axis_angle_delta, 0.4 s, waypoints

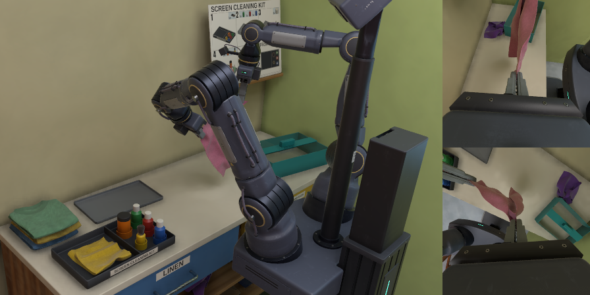R 417 -90 350, 8 4 -100, 53 -85 1, 2. L 445 67 253, 7 -70 -71, -100 -6 -3, 2. Base. Camera -549 1070 854, 61 -68 -41, -72 -69 7

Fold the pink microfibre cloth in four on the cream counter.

right position: -1.3 -0.3 -3.7; rotation: -0.16 0.33 0.93 5.5; gripper: 0.0
left position: -2.5 1.8 0.5; rotation: 1.00 0.07 -0.07 13.5; gripper: 0.0
base: 0.0 0.0 0.0
